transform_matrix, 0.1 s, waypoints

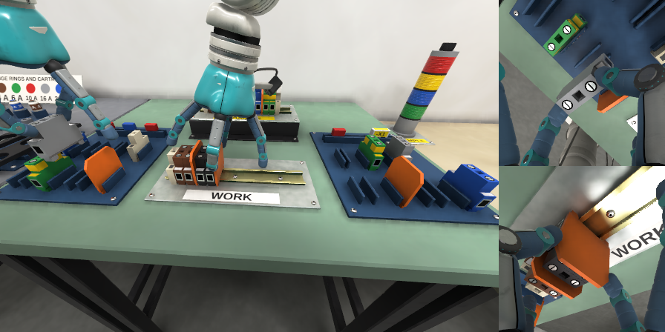R 409 95 50, -2 23 -97, -100 -6 1, 51, tips 0 -30 122, 75 0 122, 0 35 123, -75 0 122. L 362 315 110, -2 24 -97, 100 6 0, 33, tips 0 22 121, 83 0 119, 0 -24 122, -83 0 118. Base. Head 7 36. Camera 164 12 205, 80 10 -59, 13 -99 0
right matrix: 0.054 -0.998 -0.019 0.409 -0.971 -0.057 0.232 0.095 -0.233 0.006 -0.972 0.050; gripper: 0.051; thumb: 0.000 -0.030 0.122; index: 0.075 0.000 0.122; middle: 0.000 0.035 0.123; ring: -0.075 0.000 0.122
left matrix: -0.061 0.998 -0.019 0.362 0.969 0.064 0.238 0.315 0.239 -0.004 -0.971 0.110; gripper: 0.033; thumb: 0.000 0.022 0.121; index: 0.083 0.000 0.119; middle: 0.000 -0.024 0.122; ring: -0.083 0.000 0.118
base: 0.000 0.000 0.000
head: 0.130 0.628

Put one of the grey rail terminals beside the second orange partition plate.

right matrix: 0.056 -0.998 -0.009 0.409 -0.970 -0.057 0.236 0.094 -0.236 -0.005 -0.972 0.053; gripper: 0.037; thumb: 0.000 -0.001 0.107; index: 0.076 0.000 0.122; middle: 0.000 -0.007 0.099; ring: -0.076 0.000 0.122
left matrix: -0.062 0.998 -0.021 0.361 0.969 0.065 0.240 0.314 0.240 -0.006 -0.971 0.115; gripper: 0.018; thumb: 0.000 -0.010 0.098; index: 0.080 0.000 0.120; middle: 0.000 0.020 0.085; ring: -0.079 0.000 0.120
head: 0.133 0.626
